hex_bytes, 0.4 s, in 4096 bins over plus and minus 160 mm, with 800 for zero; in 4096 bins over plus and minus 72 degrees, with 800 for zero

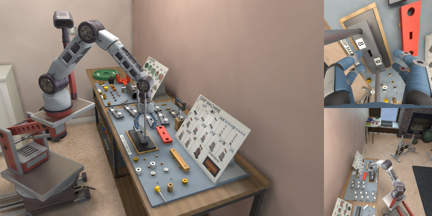R -68 681 1140, 1 100 -3, 100 -1 7, 71, tips 19 -44 146, 18 44 147, -18 44 147, -18 -44 146. Base. Camera 798, 2 44 90, 100 -4 0

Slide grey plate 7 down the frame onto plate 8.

A4FB527987F58037F363D8007F380080080D80080080D8008007F3800800800800
